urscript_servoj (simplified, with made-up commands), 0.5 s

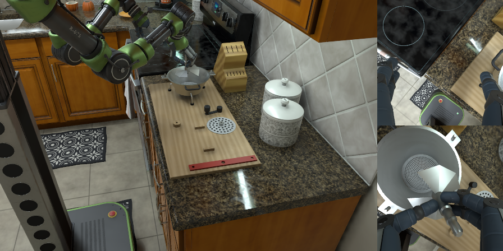R joints -33 30 80 29 -101 81, 582 132 1099, 34 0 -94, 66 -72 24, 4, tips 0 -10 128, 12 9 129, -12 13 131. L joints 37 0 123 43 -99 92, 476 419 1125, 36 22 -91, 52 -85 0, 126, tips 0 75 145, 12 -74 147, -12 -74 147. Torso joints 804. Base. Camera 263 -1040 1659, 22 78 -58, 96 -27 0
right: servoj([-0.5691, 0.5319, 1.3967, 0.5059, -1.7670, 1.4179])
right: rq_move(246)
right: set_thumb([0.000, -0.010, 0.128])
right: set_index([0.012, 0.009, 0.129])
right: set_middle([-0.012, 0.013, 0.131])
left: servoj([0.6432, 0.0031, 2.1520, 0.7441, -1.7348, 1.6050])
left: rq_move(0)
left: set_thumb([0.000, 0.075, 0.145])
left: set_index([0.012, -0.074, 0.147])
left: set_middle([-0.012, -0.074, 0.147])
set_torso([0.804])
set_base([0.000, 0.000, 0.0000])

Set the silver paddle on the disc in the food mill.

right: servoj([-0.6167, 0.6877, 1.1165, 0.4899, -1.6704, 1.3628])
right: rq_move(255)
right: set_thumb([0.000, -0.006, 0.126])
right: set_index([0.012, 0.008, 0.129])
right: set_middle([-0.012, 0.002, 0.124])
left: servoj([0.6423, 0.0013, 2.1551, 0.7441, -1.7352, 1.6061])
set_base([0.000, 0.000, 0.0002])
